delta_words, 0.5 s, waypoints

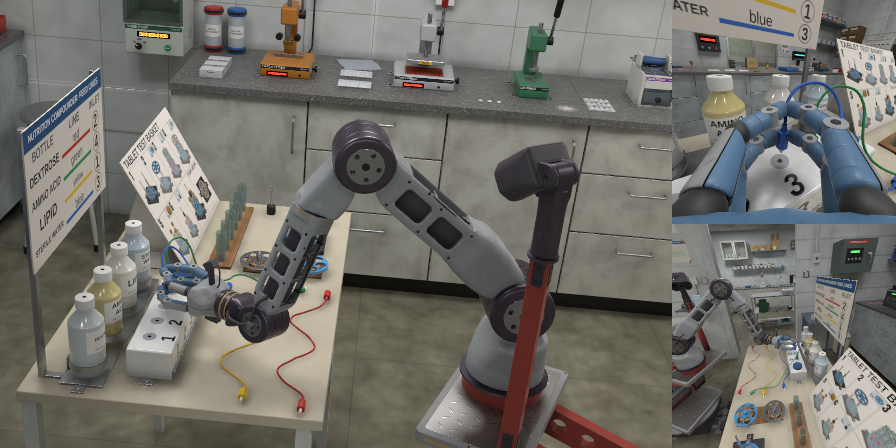R -286 896 1602, -83 1 56, 56 -9 82, 0, tips 19 -2 147, 18 8 147, -18 11 146, -18 -14 146. Base. Camera 1025, 3 42 91, 100 -7 0

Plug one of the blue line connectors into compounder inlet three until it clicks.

R left 1 down 7 away 1 tipaway 1 tipleft 1t500526483i500463476m500467480r500533482 B500500500
